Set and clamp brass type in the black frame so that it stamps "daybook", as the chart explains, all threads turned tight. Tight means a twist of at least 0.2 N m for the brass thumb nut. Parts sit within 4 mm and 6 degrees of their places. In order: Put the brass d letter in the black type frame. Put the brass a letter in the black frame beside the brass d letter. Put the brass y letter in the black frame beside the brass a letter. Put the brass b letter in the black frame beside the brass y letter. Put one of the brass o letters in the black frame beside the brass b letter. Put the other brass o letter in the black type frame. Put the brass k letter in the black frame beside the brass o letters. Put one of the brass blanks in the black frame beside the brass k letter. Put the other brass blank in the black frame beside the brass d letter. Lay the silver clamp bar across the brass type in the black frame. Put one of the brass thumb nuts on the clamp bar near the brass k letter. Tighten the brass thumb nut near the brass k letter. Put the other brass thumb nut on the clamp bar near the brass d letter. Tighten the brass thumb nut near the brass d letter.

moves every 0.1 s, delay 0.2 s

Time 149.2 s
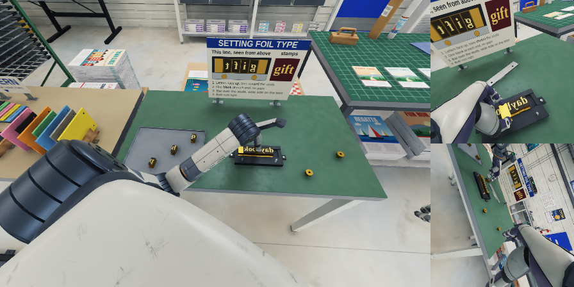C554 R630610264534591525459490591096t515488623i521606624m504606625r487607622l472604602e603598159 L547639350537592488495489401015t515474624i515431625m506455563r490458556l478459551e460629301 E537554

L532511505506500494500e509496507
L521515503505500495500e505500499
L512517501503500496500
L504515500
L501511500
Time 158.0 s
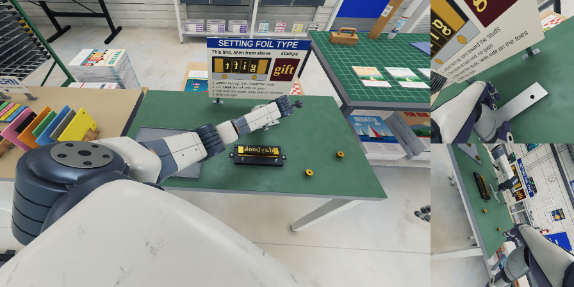C554 R630610264534591526459490591096t515488623i521606624m504606625r487607622l472604602e604598159 L554656395500600500530500405031t516485608i516421608m506456575r490460566l478461559e492604326 E537554

L500516502500499500500
L500514501
L500511500
L500507500
L500504500
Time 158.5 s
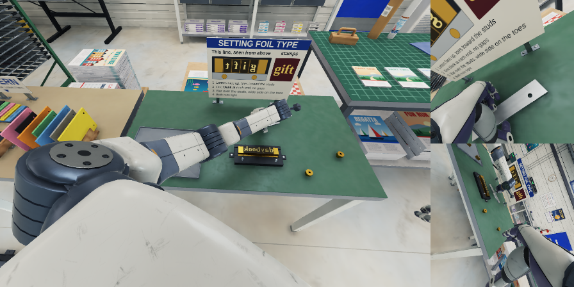C554 R630610264534591526459490591096t515488623i521606624m504606625r487607622l472604602e604598159 L555662396500600500531500405031t516485608i516421608m506456575r490460566l478461559e494603325 E537554

L500503500
hold
hold
Lt501495498i501505499
Lt501495499
hold
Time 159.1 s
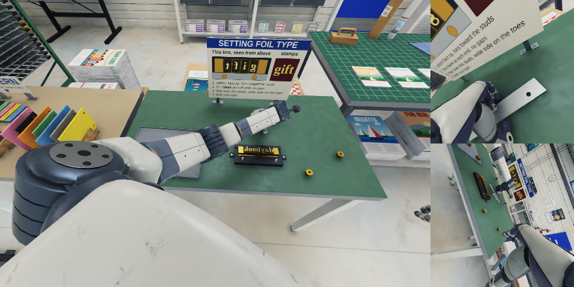C554 R630610264534591526459490591096t515488623i521606624m504606625r487607622l472604602e604598159 L555663396500600500531500405031t516485608i516421608m506456575r490460566l478461559e494603325 E537554

Lt500496500i500505500
hold
Li500504501
Lt500502500i500500501
Lt500499499i500503499m500500499r500500499l501499499
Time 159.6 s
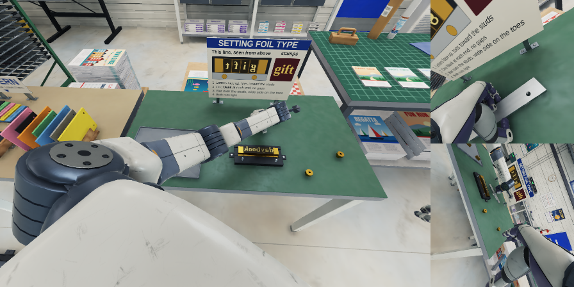C554 R630610264534591526459490591096t515488623i521606624m504606625r487607622l472604602e604598159 L555663396500600500531500405022t516480607i517429608m506456575r490460566l478461559e494603325 E537554

Lt501495498i501505498m500500497r500500497l501499498
Lt500493498i501507497l501500497
L500499500i501506498m500500497r500500497l501500497
L500495500t500493498i501508498m500500497r500500497
L500491500m500500497r500500497l500500498
L501488500m500500497r500500497l500500498e496498505
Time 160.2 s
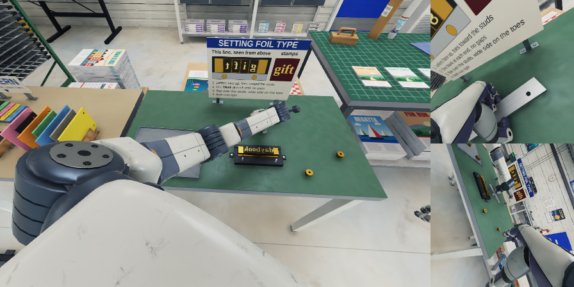C554 R630610264534591526459490591096t515488623i521606624m504606625r487607622l472604602e604598159 L554663396500600500531500405020t516478606i517430607m506456571r490460562l479461556e494603324 E537554

L500486500i501509497m500500497r500500497l500500498e495497505
L500483500
L500478498m500500497r500499497l500499498
L499472495
L497469485501502500500t500493498m500500497
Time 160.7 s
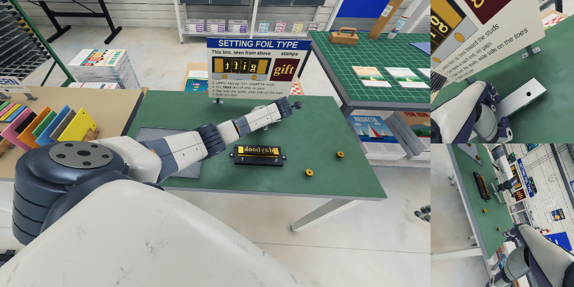C554 R630610264534591526459490591096t515488623i521606624m504606625r487607622l472604602e604598159 L554656396500600500531500405020t517478607i517430608m506456566r490460559l479460553e492603326 E537554

L494472469503505501500
L491480453505508501500m500499498r499499499l500499499
L489488442507510502500e464528487
L488495437507512502500
L489500438507512502500r500498499
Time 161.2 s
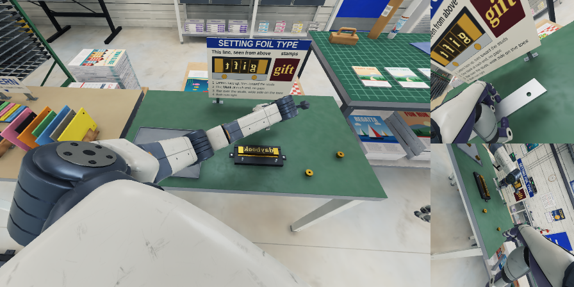C554 R630610264534591526459490591096t515488623i521606624m504606625r487607622l472604602e604598159 L551644380499600507523507403020t516478607i517430608m506455563r490459557l478459551e480612324 E537554

L490502443507512501500
L490504449506511501500
L491506456506510501500e478511488
L493508462505509501500e481508491
L495511470505507500500
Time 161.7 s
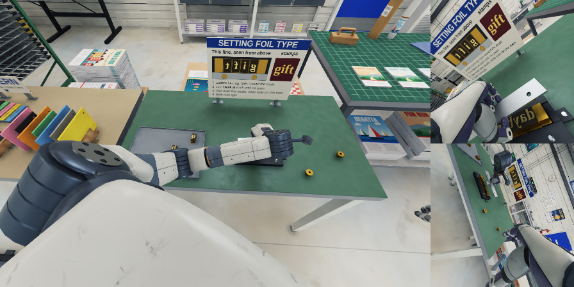C554 R630610264534591526459490591096t515488623i521606624m504606625r487607622l472604602e604598159 L546645354500598519504519402020t516478607i517430608m506455563r490457556l478459551e466621316 E537554

L496514479504506500500
L498514488502504500500
L499511495
L500507499
L500503500
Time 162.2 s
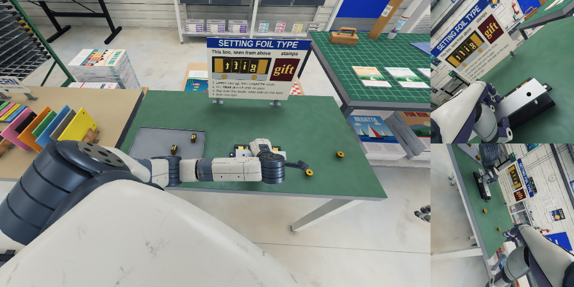C554 R630610264534591526459490591096t515488623i521606624m504606625r487607622l472604602e604598159 L545651344501597524495524403020t516478607i517430608m506455563r490457556l478459551e460623313 E537554

L500501500
hold
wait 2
L500503499
L500506499500499500500
L500506499
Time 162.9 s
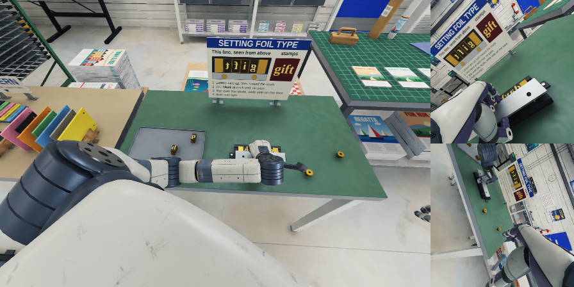C554 R630610264534591526459490591096t515488623i521606624m504606625r487607622l472604602e604598159 L545652344501597524495524403020t516478607i517430608m506455563r490457556l478459551e460624312 E537554

L500504500
L500503500
L500502501
L500501502
L500500503
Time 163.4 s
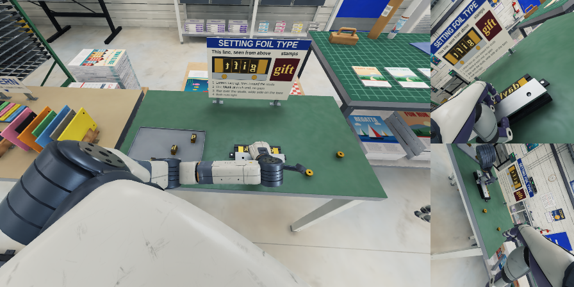C554 R630610264534591526459490591096t515488623i521606624m504606625r487607622l472604602e604598159 L545655344501597524496524403020t516478607i517430608m506455563r490457556l478459551e460624311 E537554

L500500502
L500501500
hold
L500502500
hold
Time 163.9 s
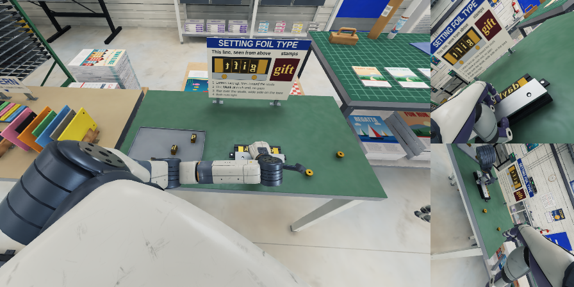C554 R630610264534591526459490591096t515488623i521606624m504606625r487607622l472604602e604598159 L545655345501597524496524403020t516478607i517430608m506455563r490457556l478459551e460624311 E537554

hold
hold
Lt501496499i501504499
Lt500500501i500501500
Lt500502500i500498500
Lt499505500i499496500
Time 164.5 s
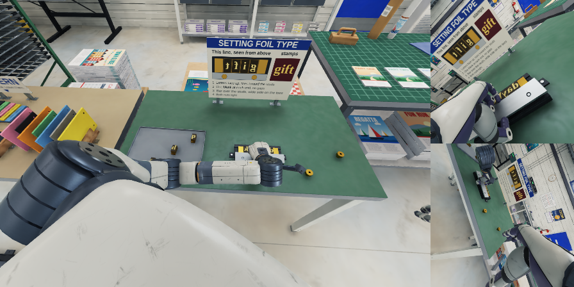C554 R630610264534591526459490591096t515488623i521606624m504606625r487607622l472604602e604598159 L545655345501597524496524403021t516479608i517430608m506455563r490457556l478459551e460624311 E537554

Lt497507500i499492499m500501503r500501502l500501502
Lt499504500i499494500m500501507r500503503l501503503
Lm500502507r500502506l500502505
Lt502499499m500500506r500501504
L500497499m500500505l500500502
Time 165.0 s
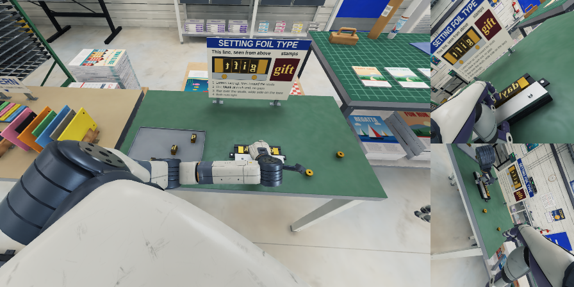C554 R630610264534591526459490591096t515488623i521606624m504606625r487607622l472604602e604598159 L545655345501597524496524403030t515485607i516422608m506457569r490460560l478461555e460624311 E537554

L500491499r500500502l501500502
L500482500r500500502
L501474500m500500501r500500502l501500502e504495509
L505470499499503500500r500500502l500500502e506493511
L511469497496508500500r500500502e508491513
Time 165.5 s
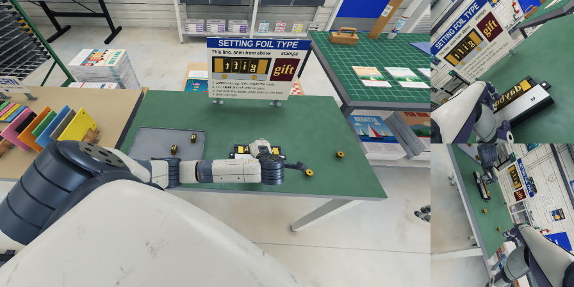C554 R630610264534591526459490591096t515488623i521606624m504606625r487607622l472604602e604598159 L545649345501597524496524403029t516484607i516422608m506457574r490459563l479461558e461623313 E537554

L516474496493512501500r500500502
L519481495492514501500
L519490495493513502500
L517494495494511501500
L514496496496508501500
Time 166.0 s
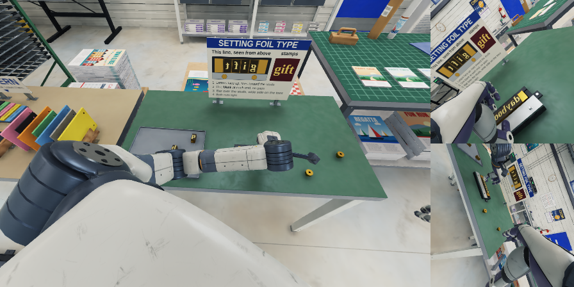C554 R630610264534591526459490591096t515488623i521606624m504606625r487607622l472604602e604598159 L552639342503599514478514404029t516484607i516422608m506457574r490459566l478461559e466620318 E537554

L510497497497505500500
L506498498
L503499499499501500500
hold
hold
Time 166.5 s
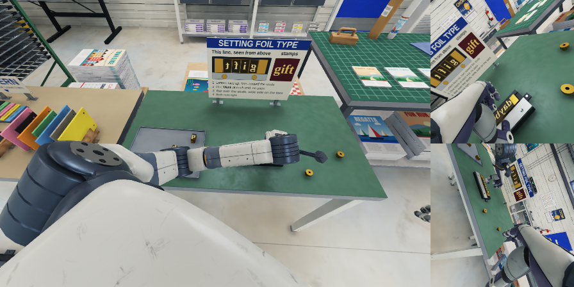C554 R630610264534591526459490591096t515488623i521606624m504606625r487607622l472604602e604598159 L557637341503600509470510405029t516484607i516422608m506457574r490459566l478461559e469619318 E537554

hold
Lt500502503i500497505m500500504
Lt503509512i501488514m499498521
Lt499518516i505478516m498478542
Lt499523513i507477510m500445545
Lt499519505m501446529
Lt500511500i504496500m502459509
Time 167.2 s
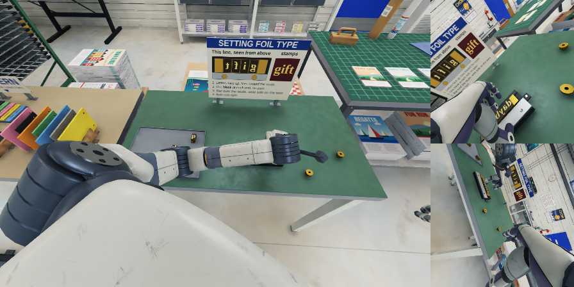C554 R630610264534591526459490591096t515488623i521606624m504606625r487607622l472604602e604598159 L557637341503600509470510405056t517497621i518404624m505447607r490459566l478461559e469619318 E537554

Lt499504499i502499500m501482500
hold
L502500500t499495501i500507501m500506500
L507502498501501499500t499489501i500512501m500511500
L514503495502503496500t500486501i500511500m500511500
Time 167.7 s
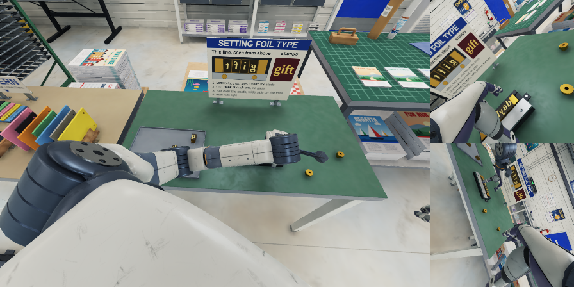C554 R630610264534591526459490591096t515488623i521606624m504606625r487607622l472604602e604598159 L557637341503600509470510405096t515511623i524396625m506396626r490459566l478461559e469619318 E537554

L521504491504507491500t500488500i500506499m500511500
L526504489507511487500t500489500i500508499m500512500
L533505487510516484500t500488500i500511500m500512500e491503498
L539505485511521485500t500487500i500511500m500512500e493500502
L547505483509527493500i500510500m500505500e508493508
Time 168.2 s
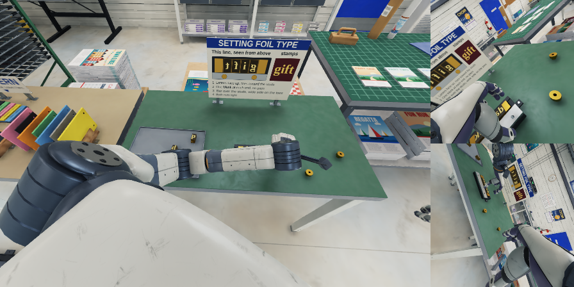C554 R630610264534591526459490591096t515488623i521606624m504606625r487607622l472604602e604598159 L566639338517597515462520410066t515493624i523412626m506414626r490459566l478461559e468620317 E537554

L550506484505529503500t500498500i500505500m500505500e524485514
L544506488499526512500t500503500i500501500m500501500
L534507492495521517500t500497499i500502499m500504499
L524506495493516518500t500498500i500502500m500501500
L516508497493512517500t500495500i500503500m500503500
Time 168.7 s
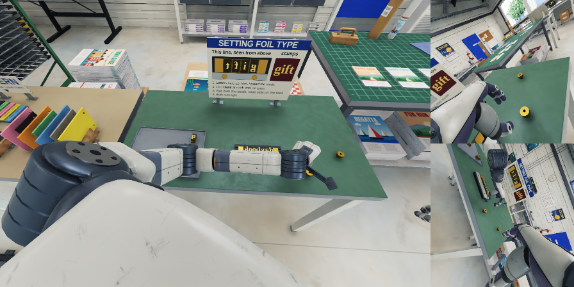C554 R630610264534591525459490591096t515488623i521606624m504606625r487607622l472604602e603598159 L589642330520597511426522436047t515485624i524422625m506423625r490459566l478461559e479613322 E537554

L510511498493509513500t500501500i500499500m500499500
L507514498495506510500t499500500i501500500
L504513499497504505500t500501500i500499500m500499500
L501510500i500501500
L500506500
